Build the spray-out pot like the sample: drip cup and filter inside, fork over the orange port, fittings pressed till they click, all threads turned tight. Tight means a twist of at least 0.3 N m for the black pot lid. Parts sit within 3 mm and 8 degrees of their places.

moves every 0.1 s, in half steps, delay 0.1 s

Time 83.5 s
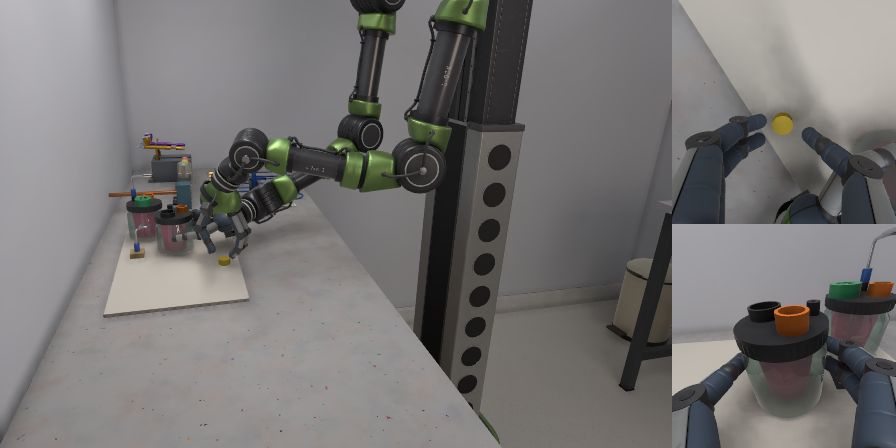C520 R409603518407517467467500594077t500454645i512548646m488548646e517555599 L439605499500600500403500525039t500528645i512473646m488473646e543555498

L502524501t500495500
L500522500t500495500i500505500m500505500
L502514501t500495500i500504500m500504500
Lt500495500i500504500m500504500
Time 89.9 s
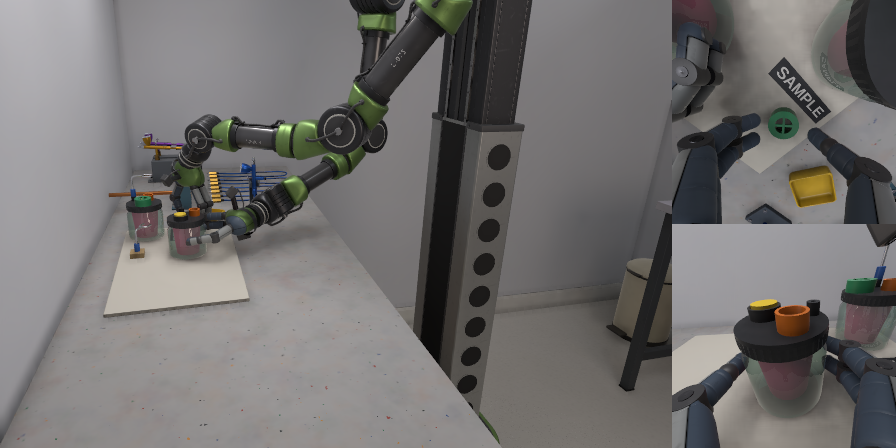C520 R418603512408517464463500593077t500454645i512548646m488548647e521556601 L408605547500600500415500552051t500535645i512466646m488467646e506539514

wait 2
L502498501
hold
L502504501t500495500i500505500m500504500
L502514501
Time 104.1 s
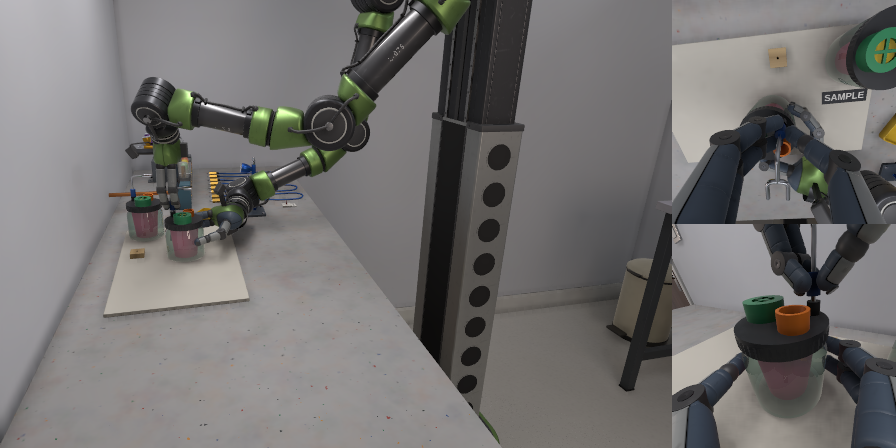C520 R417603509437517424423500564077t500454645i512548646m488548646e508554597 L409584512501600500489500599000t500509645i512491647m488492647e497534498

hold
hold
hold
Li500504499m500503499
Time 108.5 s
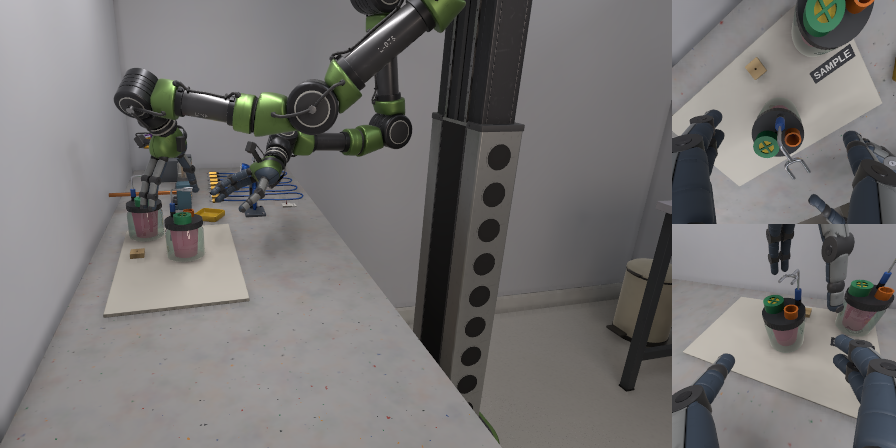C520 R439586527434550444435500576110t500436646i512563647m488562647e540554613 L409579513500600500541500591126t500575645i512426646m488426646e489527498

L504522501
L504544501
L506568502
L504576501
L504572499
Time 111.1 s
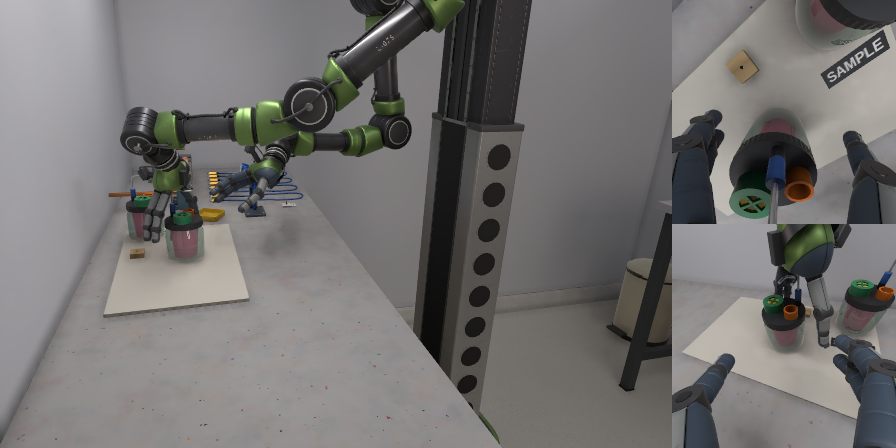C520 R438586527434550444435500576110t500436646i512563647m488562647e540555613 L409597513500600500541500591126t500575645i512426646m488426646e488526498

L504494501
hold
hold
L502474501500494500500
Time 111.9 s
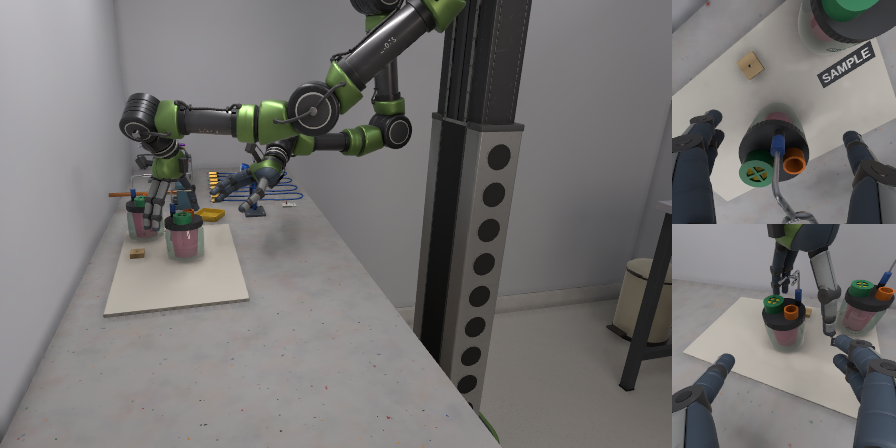C520 R439586527434550444435500576110t500436646i512563647m488562647e540554613 L409589513500600500534500594126t500575645i512426646m488426646e490528498

L519388499502430515500
L534400483503430526500
L551414461500438540500
L576440427498462556500
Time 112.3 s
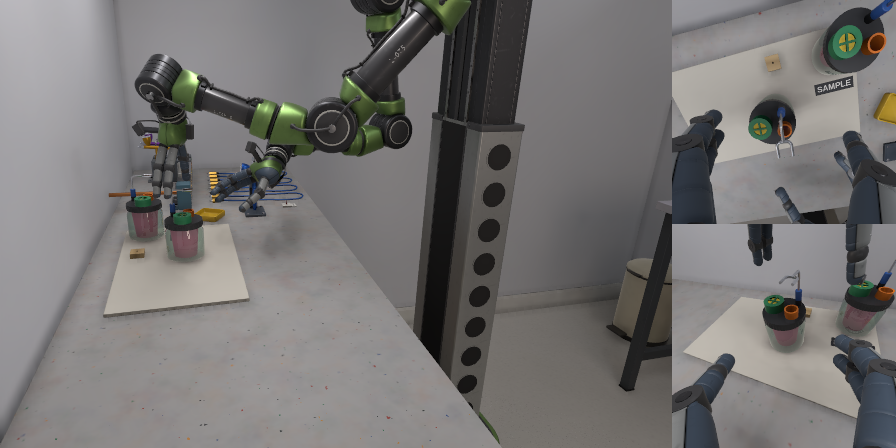C520 R439586527434550444435500576110t500436646i512563647m488562647e540554613 L411571512492600499498501600126t500575645i512426646m488426646e500537498

L595464401494484567500
L600482392490500568500
L593490399489506564500
L575494418488506553500
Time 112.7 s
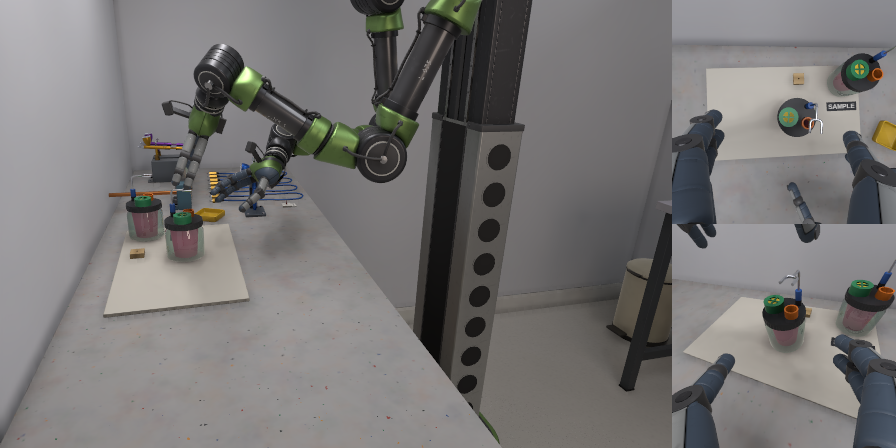C520 R439586527434550444435500576110t500436646i512563647m488562647e540554613 L424563499460591494483499599126t500575645i512426646m488426646e526551495

L556496438490504539500
L532496464493502523500
L515498484497502511500
L506500495
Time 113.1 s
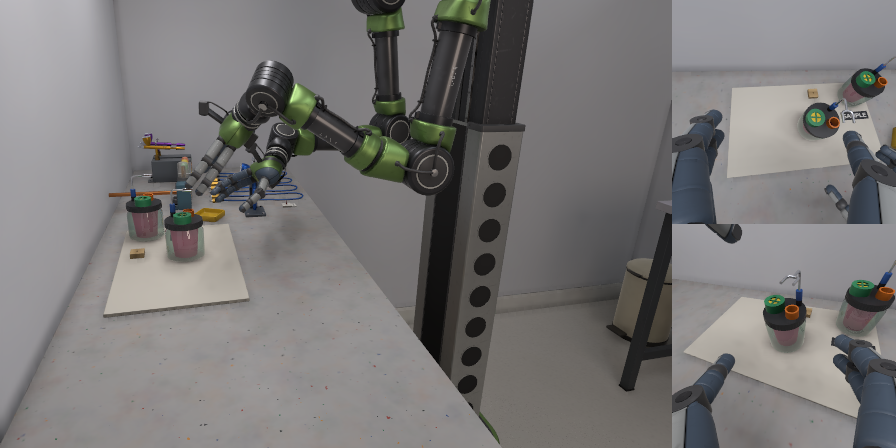C520 R439586526434550444435500576110t500436646i512563647m488562647e540554613 L434561487438578491486500599126t500575645i512426646m488426646e546555496

hold
hold
hold
hold
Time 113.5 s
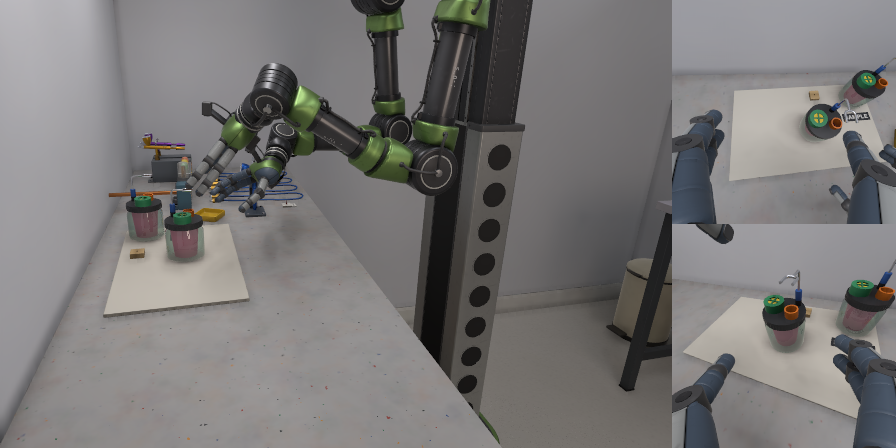C520 R439586527434550444435500576110t500436646i512563647m488562647e540554613 L434561486436577491487500599126t500575645i512426646m488426646e547555496

hold
hold
hold
hold
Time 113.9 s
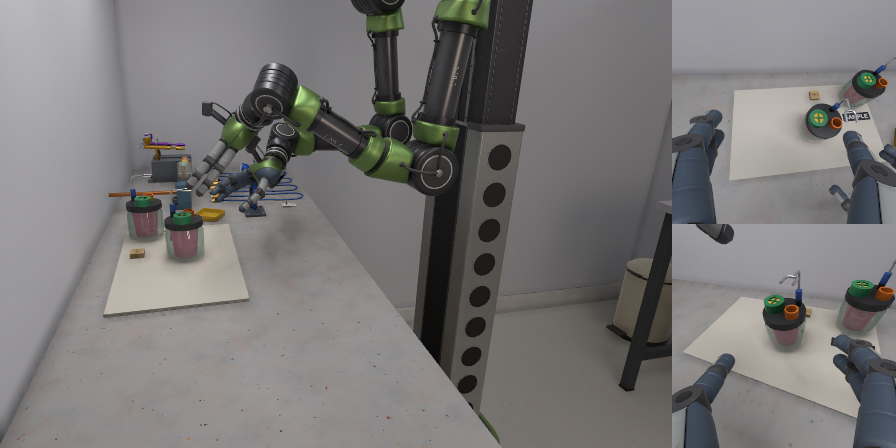C520 R439586527434550444435500576110t500436646i512563647m488562647e540554613 L434561486436577491487500599126t500575645i512426646m488426646e547555496

hold
hold
hold
hold
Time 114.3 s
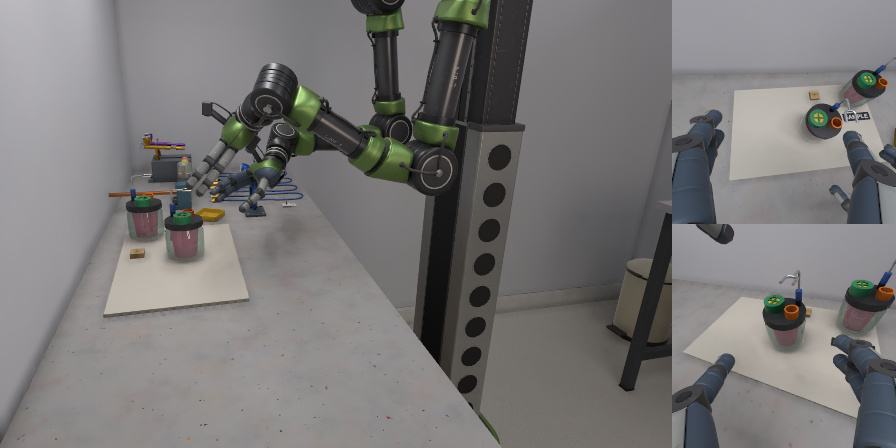C520 R439586527434550444435500576110t500436646i512563647m488562647e540554613 L434562486436577491487500599126t500575645i512426646m488426646e547555496

done
